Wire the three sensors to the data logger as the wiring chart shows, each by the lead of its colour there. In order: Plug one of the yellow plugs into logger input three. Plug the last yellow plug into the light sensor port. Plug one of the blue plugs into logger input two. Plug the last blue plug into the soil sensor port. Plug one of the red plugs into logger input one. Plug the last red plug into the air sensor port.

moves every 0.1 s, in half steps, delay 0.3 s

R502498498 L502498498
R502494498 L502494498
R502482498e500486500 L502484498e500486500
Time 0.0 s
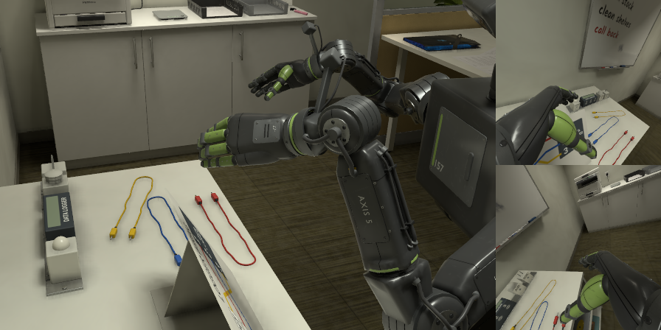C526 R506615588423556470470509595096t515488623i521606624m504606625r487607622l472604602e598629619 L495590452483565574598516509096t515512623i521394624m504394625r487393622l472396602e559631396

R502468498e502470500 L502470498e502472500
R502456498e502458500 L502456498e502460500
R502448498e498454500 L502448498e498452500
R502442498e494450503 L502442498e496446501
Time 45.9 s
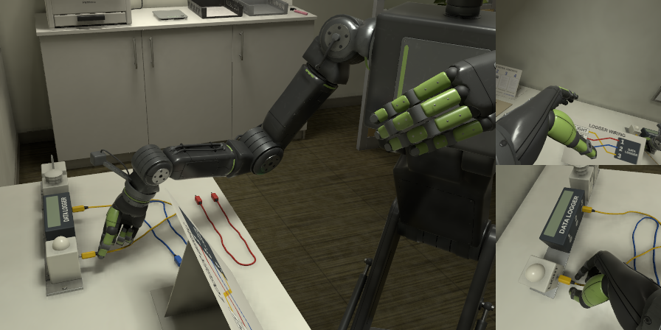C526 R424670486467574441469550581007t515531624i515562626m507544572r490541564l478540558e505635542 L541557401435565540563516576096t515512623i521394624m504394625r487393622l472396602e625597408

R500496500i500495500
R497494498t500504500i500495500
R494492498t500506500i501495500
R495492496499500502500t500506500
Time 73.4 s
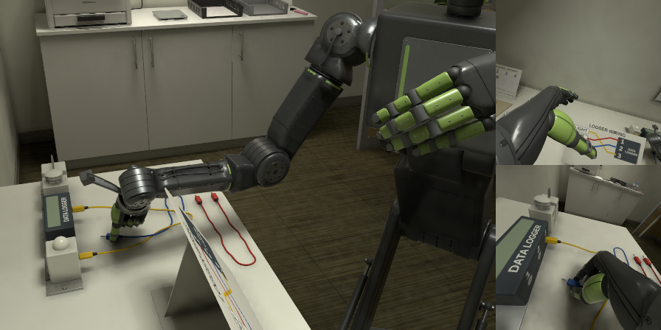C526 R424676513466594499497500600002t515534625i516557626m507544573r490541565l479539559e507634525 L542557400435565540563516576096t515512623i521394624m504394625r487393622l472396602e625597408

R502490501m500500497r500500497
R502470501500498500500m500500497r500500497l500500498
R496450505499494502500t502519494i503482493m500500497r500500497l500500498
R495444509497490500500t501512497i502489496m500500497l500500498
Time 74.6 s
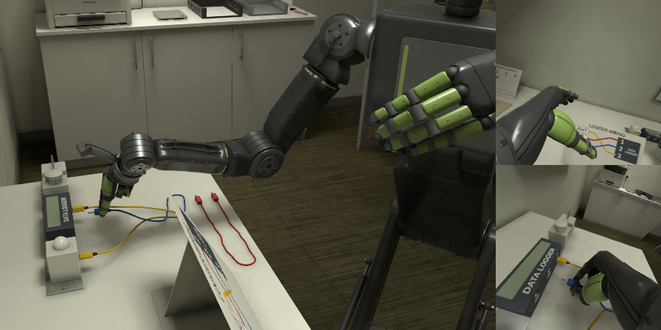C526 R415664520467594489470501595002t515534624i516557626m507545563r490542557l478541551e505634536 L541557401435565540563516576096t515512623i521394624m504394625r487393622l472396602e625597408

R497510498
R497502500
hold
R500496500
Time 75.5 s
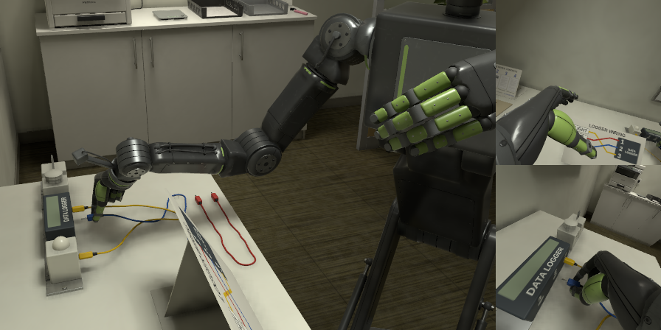C526 R412668520468594488465500594002t515534624i516557626m507545563r490543556l478542551e504634537 L541557401435565540563516576096t515512623i521394624m504394625r487393622l472396602e625597408

R497496498501504498500
R494496495500506497500
R494494495501506498500t502510497
R495496496500506500500
R492496497500504500500
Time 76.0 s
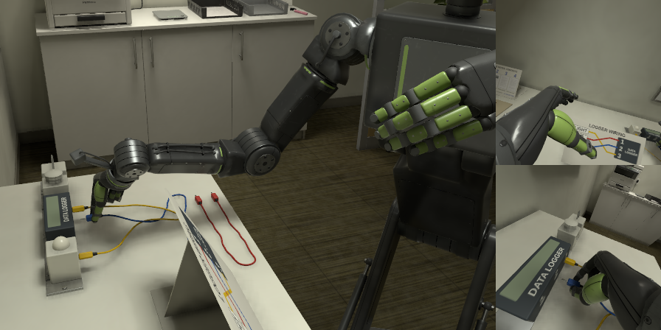C526 R411668519469594488467501594002t515534624i516557626m507545563r490543556l478542551e502632535 L541557401435565540563516576096t515512623i521394624m504394625r487393622l472396602e625597408

R492496497
R491494495
R490496497
R492496497
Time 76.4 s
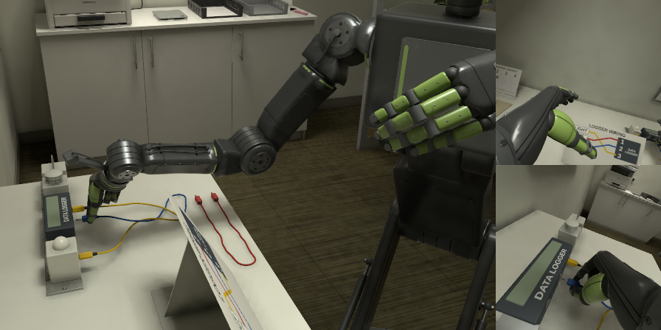C526 R409668518469594490470500595002t516534624i516557626m507545563r490543556l478542551e500630533 L541557401435565540563516576096t515512623i521394624m504394625r487393622l472396602e625597408

hold
Rt503512496i502487495
Rt503514495i502485494
Rt503516494i503483493
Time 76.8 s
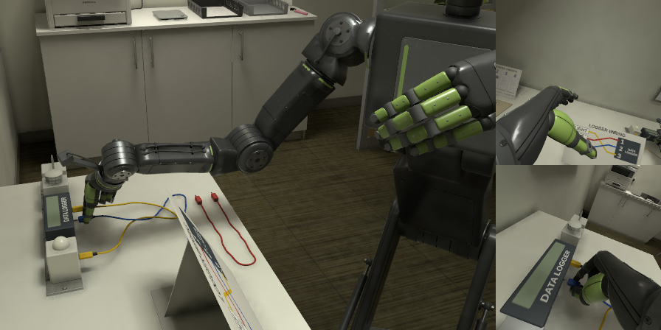C526 R407667517469595490470500595002t515534624i516557626m507545563r490543556l478542551e499629532 L541557401435565540563516576096t515512623i521394624m504394625r487393622l472396602e625597408

Rt503518493i503482492
Rt504521492i504479491
R497496498499500502500
R494496495t503521492
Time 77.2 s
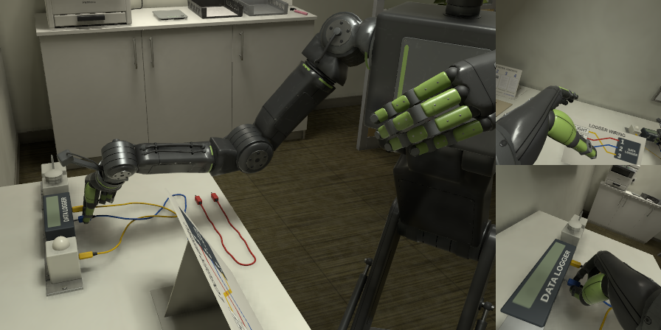C526 R407667517469595490470500595001t516535624i516557626m507545563r490543556l478542551e499629532 L541557401435565540563516576096t515512623i521394624m504394625r487393622l472396602e625597408

R492496494
R491494493498498503500
R491494495
R491496498
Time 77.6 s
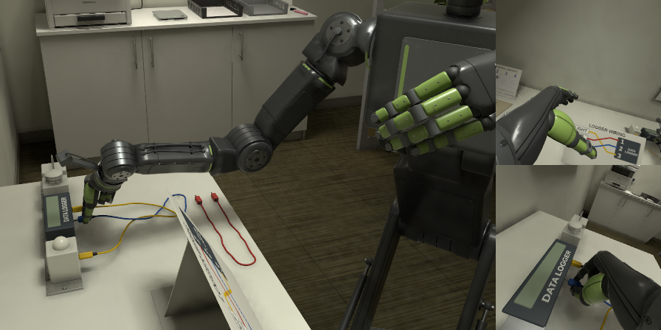C526 R407667517469595490470500595001t514535624i516557626m507545563r490543556l478542551e498628531 L541557401435565540563516576096t515512623i521394624m504394625r487393622l472396602e625597408

Rt506520493
R495496496
hold
R495496496
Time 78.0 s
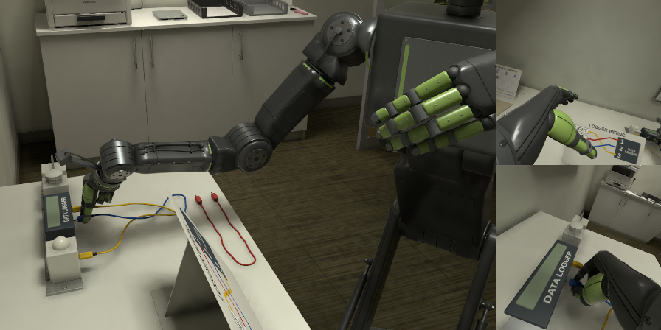C526 R406667517468594489469501595001t513536624i516557626m507545563r490543556l478542551e498628531 L541557401435565540563516576096t515512623i521394624m504394625r487393622l472396602e625597408

hold
Rt507520493
hold
R498498496
R498500496
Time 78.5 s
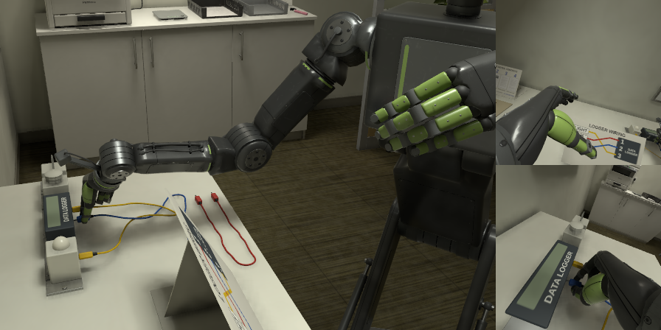C526 R406667517468594489469501595001t513536624i516558626m507545563r490543556l478542551e498628531 L541557401435565540563516576096t515512623i521394624m504394625r487393622l472396602e625597408

R498498493
R495494491
R493490492
R495488496t507519493
R494490498
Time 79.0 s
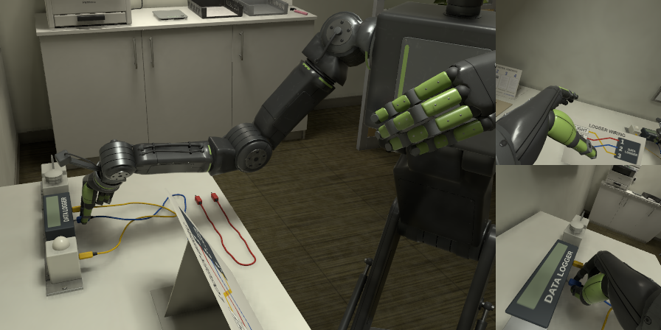C526 R406668516468594489469501595000t514536624i516558626m507545563r490543556l478542551e498628531 L541557401435565540563516576096t515512623i521394624m504394625r487393622l472396602e625597408

R494494501
hold
R494496498
R495496496
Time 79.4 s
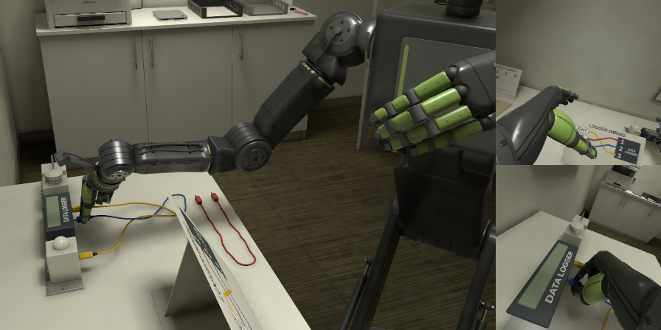C526 R406667517469594489469501595000t514536624i516558626m507545563r490543556l478542551e498628531 L541557401435565540563516576096t515512623i521394624m504394625r487393622l472396602e625597408

R497494495
Rt508519493
hold
hold
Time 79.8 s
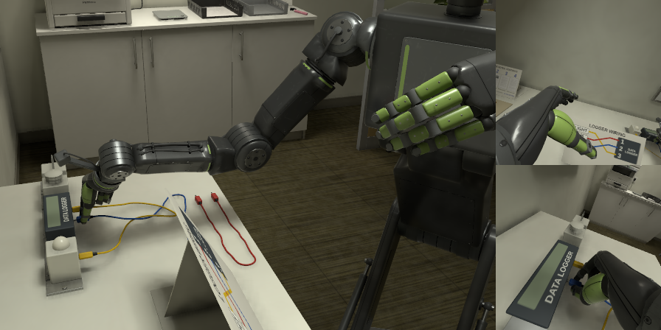C526 R406667517468594489469501595000t514536624i516558626m507545563r490543556l478542551e498628531 L541557401435565540563516576096t515512623i521394624m504394625r487393622l472396602e625597408

R498496499499500502500t506515495i503483493
R504496501500500500500t502505498i501494498
R513498506t500499500i500501500
R524498509t499497500i499503500
R529502512t499495500i499505500
R524506514
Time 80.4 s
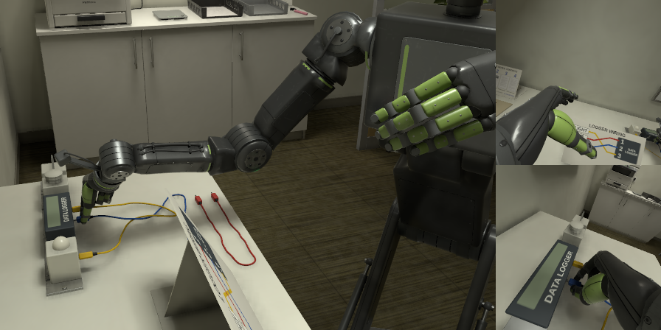C526 R406667517469594489469501595002t515535624i516559626m507545563r490543556l478542551e499629531 L541557400435565540563516576096t515512623i521394624m504394625r487393622l472396602e625597408

R514504508t500498500i500503500m500500501
R506500502m500500502r500499502l500499501
Ri500500499m500499507r500498506l501498505
Rt501500500m500499504r500498504l500498504
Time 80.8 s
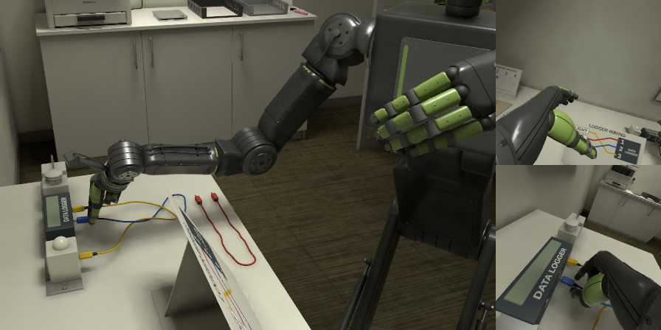C526 R411669519469594489469501595009t514530624i515564626m507545563r490543556l478542551e502632534 L541557401435565540563516576096t515512623i521394624m504394625r487393622l472396602e626597408

Rm499499507r500498506l501499506
Ri500499500m499500505r500499505
Rt500504500i500496500m500500505r500499505l501499504
R503500502502500501500
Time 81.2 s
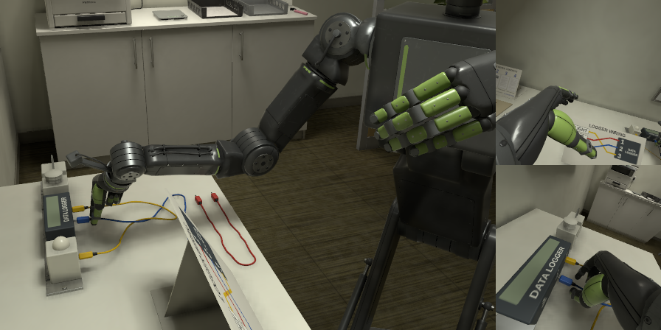C526 R411669519469594489469501595009t515530624i515564625m507544568r490541560l478540555e502632534 L541557401435565540563516576096t515512623i521394624m504394625r487393622l472396602e625597408

R503504502i500495500r500500501l500500501
Rt500503500i501496500
Rt500503500i501495500
R497494498t500504500i501495500
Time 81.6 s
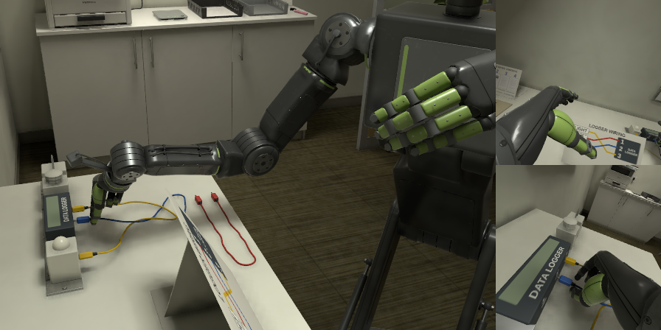C526 R411669519468594490469500595004t515533624i515561625m507543574r490540566l479539560e503632534 L541557401435565540563516576096t515512623i521394624m504394625r487393622l472396602e625597408

R494494495499500502500t500504500i500495500
R495494496t500499500i500495500
R497494498t502504499i501495498
Rt502512496i502488495m500500498r500500498l500500498
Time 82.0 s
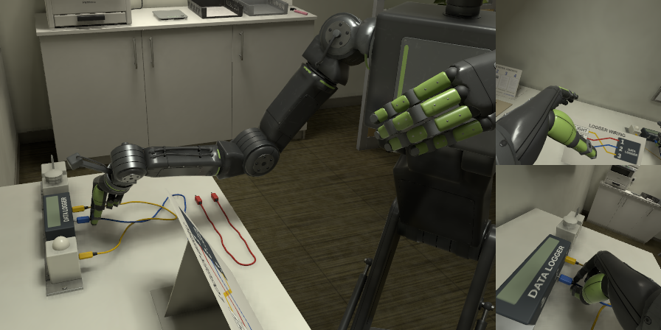C526 R410670519468594490469500595000t515536624i516555626m507543574r490540566l479539560e502632534 L541557401435565540563516576096t515512623i521394624m504394625r487393622l472396602e625597408

Rt504521492i504481491m500500497r500500497
Rt503522491i504478490m500500497r500500497l501500497
Rt503520492m500500497r500500497
Rm500500497r500500497l501501498
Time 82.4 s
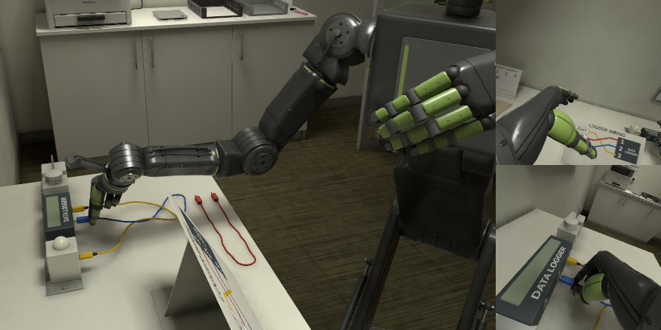C526 R410670519468594490470500595000t514538624i516554625m507544573r490540565l479539558e502632534 L541557401435565540563516576096t515512623i521394624m504394625r487393622l472396602e625597408

Rm500500497r500500497l501501498
R497496495m500500497r500500497l500500498
R492496491498498503500m500500497l500500498
R484494488496496505500m500500497r500501497l500500498
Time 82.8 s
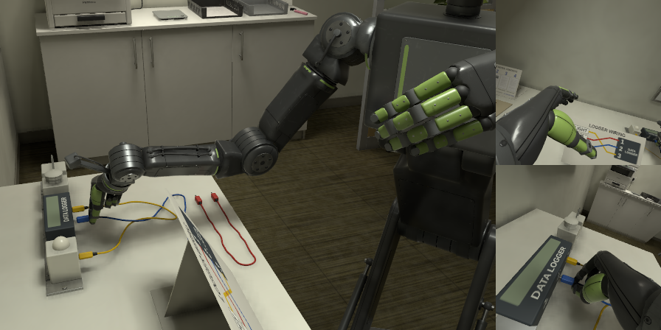C526 R410670519468594490470500595000t514540623i517554625m507544569r490540561l479540556e502632534 L541557401435565540563516576096t515512623i521394624m504394625r487393622l472396602e625597408

R481492485495496506500
R476492481i504478490m500501498l500501498
R475492480
R474490482m500501498r499501499
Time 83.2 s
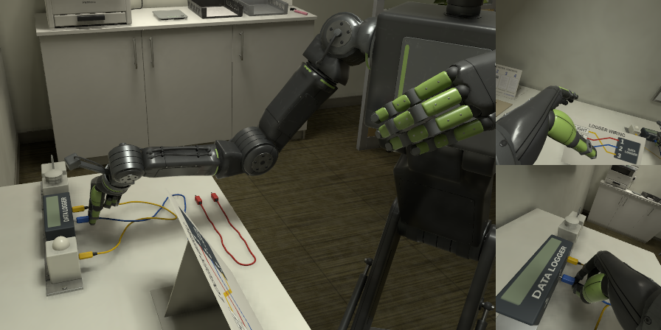C526 R410670519468594489469501595000t513540623i516555626m507544565r491541558l479540553e501631533 L542557401435565540563516576096t515512623i521394624m504394625r487393622l472396602e625597408

R472492483497496508500
R472494483
R472492483r500502499l500501500
R474490485498496503500
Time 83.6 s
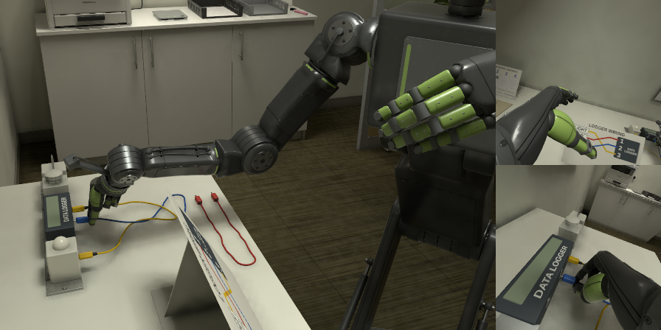C526 R409671518468594489470501595000t512542623i516556626m507545563r490541557l478541551e501631532 L542557401435565540563516576096t515512623i521394624m504394625r487393622l472396602e625597408

R476490486
R477490487
R479490488498496506500
hold
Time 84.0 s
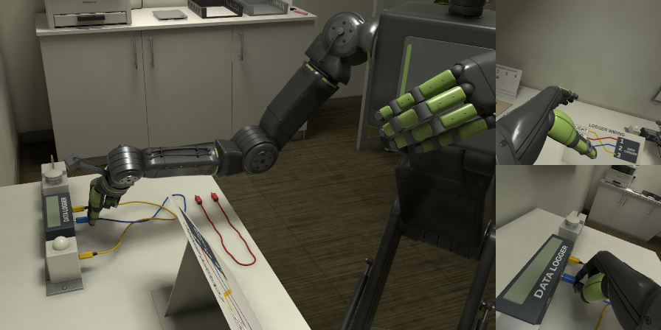C526 R409671518468594489470501595000t512542622i516556626m507545563r490543556l478542551e500630532 L542556401435565540563516576096t515512623i521394624m504394625r487393622l472396602e625597408

hold
R480490487
R481488488499498504500
R478488486498496506500
R474486482
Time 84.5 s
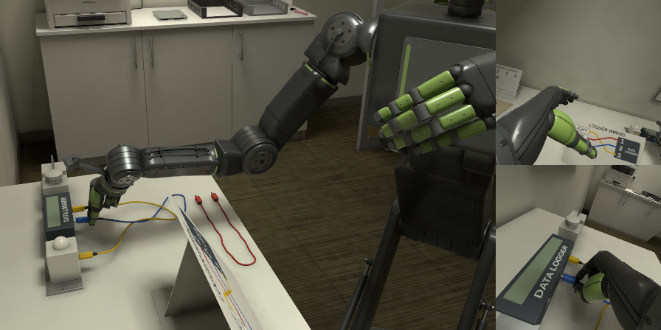C526 R409671518468594489470501595000t512542622i516556626m507545562r490543556l478542551e501631532 L542557401435565540563516576096t515512623i521394624m504394625r487393622l472396602e625597408

R472484478
R470482477497496508500
R469484475
R479488481496496505500
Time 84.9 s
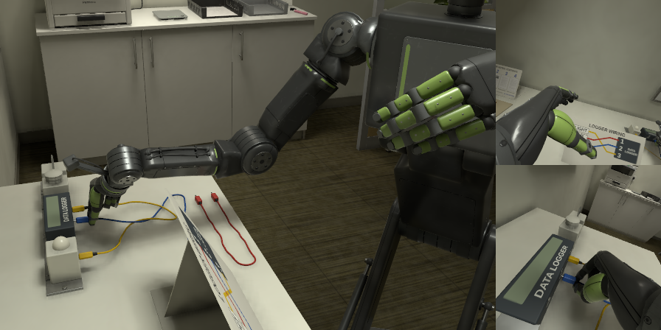C526 R409671518469594490470501595000t512543622i516556626m507545562r490543556l478542551e500630532 L542557401435565540563516576096t515512623i521394624m504394625r487393622l472396602e625597408

R486488486
R487488490499496504500
R491488493500498503500
R492490494
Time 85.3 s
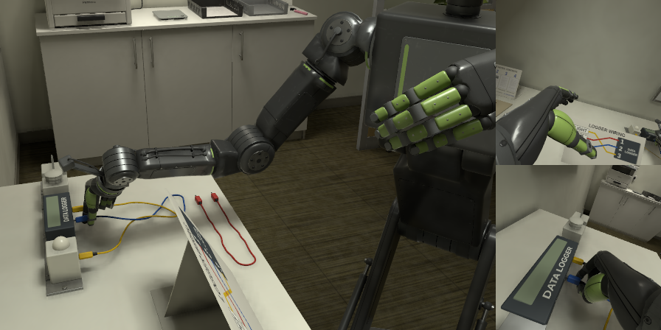C526 R407670516467594488470501595000t505545620i516556626m507545562r490543556l478542551e499629531 L541557401435565540563516576096t515512623i521394624m504394625r487393622l472396602e625597408

hold
hold
hold
hold
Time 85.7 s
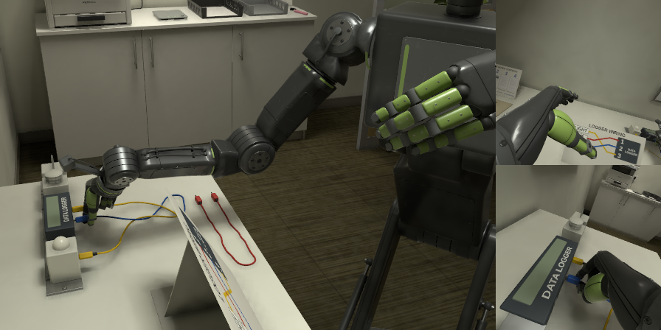C526 R407671517467594489469501595000t505545620i517555626m507545562r490543556l478542551e500630531 L541557401435565540563516576096t515512623i521394624m504394625r487393622l472396602e625597408

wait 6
R492488494
R494490495t511512496i503478490
R500494497500500500500t511505499i502487494m500499503r500498502l501499502
R503496500t509493502i499500498m499500507r500499503l501497504
Rt508486503i498508500m499499510r500499506l501498507
Rt509486503i498510500m500499508r500499505
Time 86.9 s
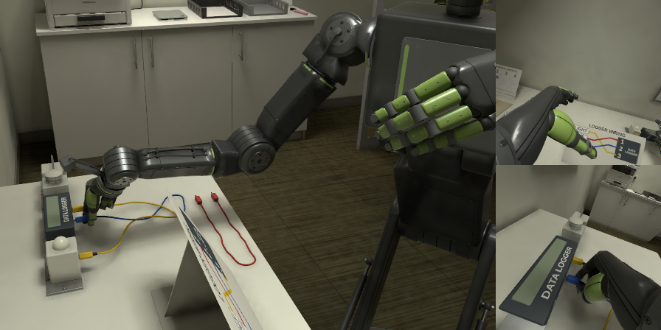C526 R407671517467594489469501595000t506545621i518555626m507545563r490543556l478542551e500630531 L541557401435565540563516576096t515512623i521394624m504394625r487393622l472396602e625597408

Rt507489503i498509501m500499504
R508496503t501497501i499503500m500500502r500500502l500500502
R515496507r500500502e506506512
R521496509t498502499i500499500r500500502
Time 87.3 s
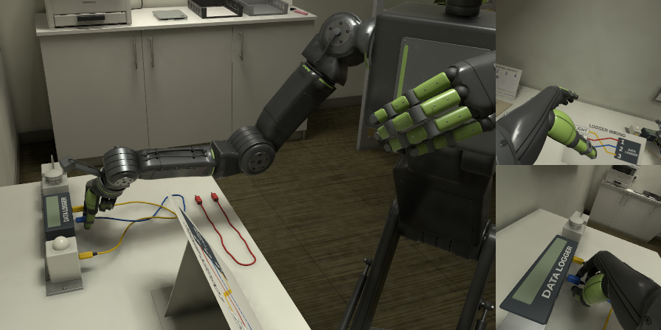C526 R407671516467594489469501595007t515531624i516563625m506543573r490541562l479539558e500630531 L541557400435565540563516576096t515512623i521394624m504394625r487393622l472396602e626597408

R519492512503500500500
R514492511r500499501
R507492508501500498500r500499501
R503496502
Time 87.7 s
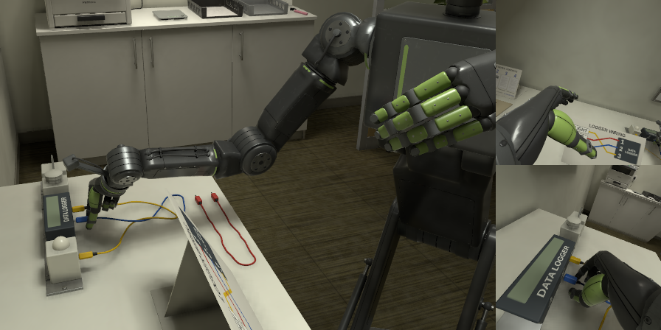C526 R410670518467594489469501595009t515530624i515564625m506544574r490541565l479539560e502632534 L541557401435565540563516576096t515512623i521394624m504394625r487393622l472396602e625597408

hold
hold
hold
Rt500504500i500495500
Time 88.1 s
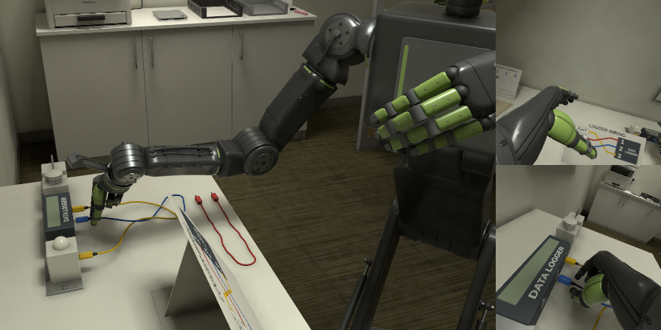C526 R411670519468594490469500595008t515530624i515564625m506544574r490540566l479539560e502632535 L541557401435565540563516576096t515512623i521394624m504394625r487393622l472396602e625597408

hold
R501496498i500495500
Rt500503500i501495500
R497496498t500503500i501495500
R494496498499500502500t500503500i501494500
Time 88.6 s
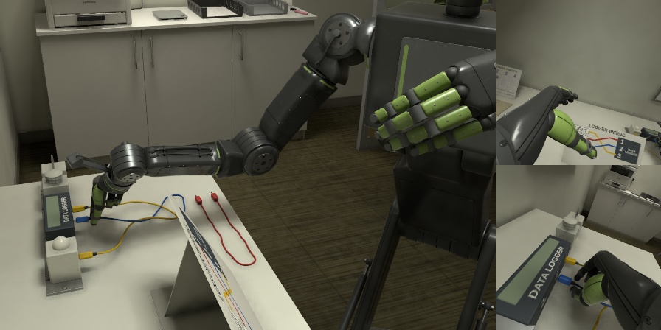C526 R411670519468594490469500595003t515534624i516559626m506544574r490540566l479539560e502632535 L541557401435565540563516576096t515512623i521394624m504394625r487393622l472396602e625597408

R495494496t500504500i500495499
Rt501502500
R498494499t503509497i502490496m500500498r500500499l500500499
R498496499t503517493i503482492m500500497r500500497l500500497
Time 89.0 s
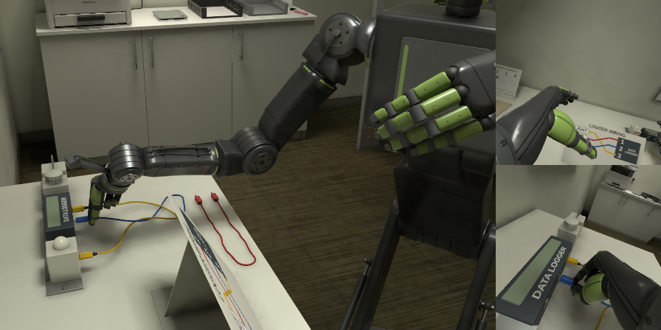C526 R410669519468594490470500595000t514536624i516555626m506544574r490540566l479539560e501631534 L541557401435565540563516576096t515512623i521394624m504394625r487393622l472396602e625597408

Rt503521491i504478490m500500497l501500497
Rt503519492m500500497r500500497
Rt503518493m500500497r500500497l501501498
Rm500500497l500500498
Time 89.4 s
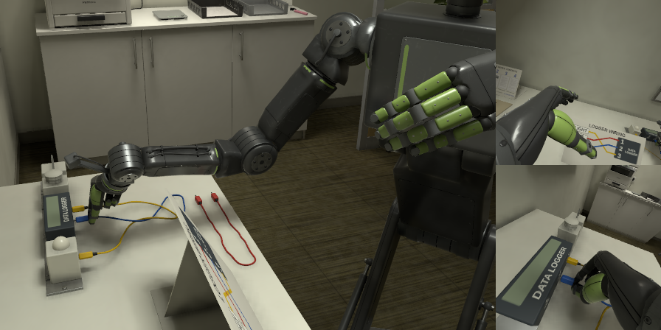C526 R410670519468594490470500595000t514540623i517552625m506544572r490540563l479539557e501631534 L541557401435565540563516576096t515512623i521394624m504394625r487393622l472396602e625597408

R497494495499498502500m500500497r500500497l500500498
R490494490498498503500m500500497l500500498
R483492486495496506500m500500497r500501497l500501498
R478490483
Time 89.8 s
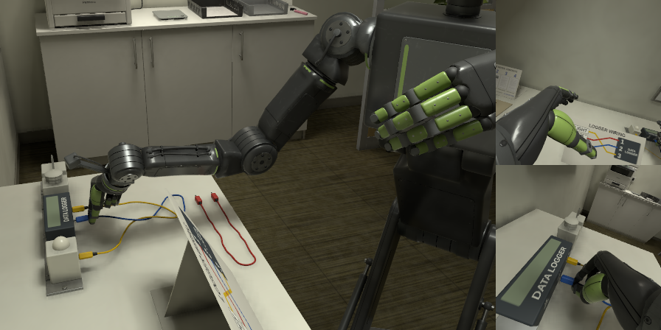C526 R410670519468594490470500595000t514540623i517552625m506544568r490540560l479540555e501631534 L541557401435565540563516576096t515512623i521394624m504394625r487393622l472396602e625597408

R474490482495496506500m500500497l500501498
R474490482m500501498r499501499
R475486483
R475486483497498508500
